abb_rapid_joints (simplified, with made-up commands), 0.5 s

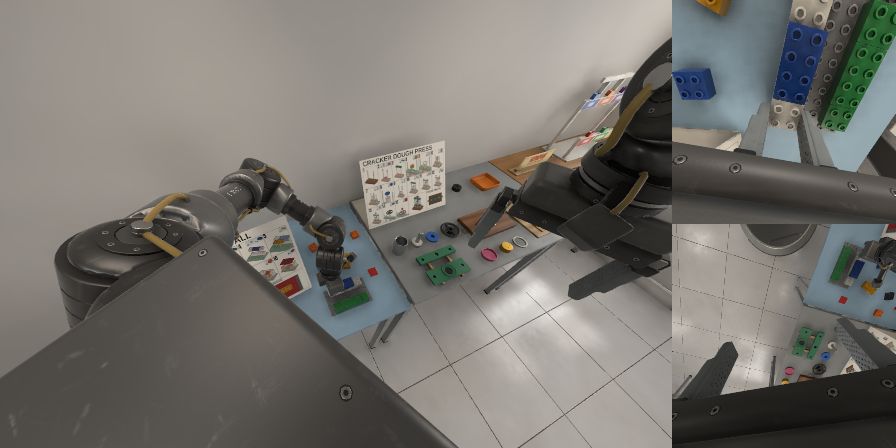R joints 156 2 -128 118 -29 44 -152, 383 -51 550, 0 0 -100, 0 100 0, 110. L joints 60 41 -106 106 -60 -32 -60, 365 272 47, 0 0 -100, -49 -87 0, 30. Torso joints 835. Base. Camera 110 48 807, 50 40 -77, 62 -78 0
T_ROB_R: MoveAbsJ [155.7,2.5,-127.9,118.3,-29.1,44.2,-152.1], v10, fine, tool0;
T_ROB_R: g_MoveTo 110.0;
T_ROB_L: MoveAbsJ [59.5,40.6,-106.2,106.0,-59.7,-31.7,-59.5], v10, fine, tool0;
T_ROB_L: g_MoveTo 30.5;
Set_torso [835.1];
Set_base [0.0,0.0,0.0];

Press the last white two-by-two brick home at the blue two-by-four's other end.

T_ROB_L: MoveAbsJ [60.1,41.2,-106.1,108.0,-60.8,-32.1,-58.0], v20, fine, tool0;
T_ROB_L: g_MoveTo 44.5;
Set_base [0.0,0.1,0.0];
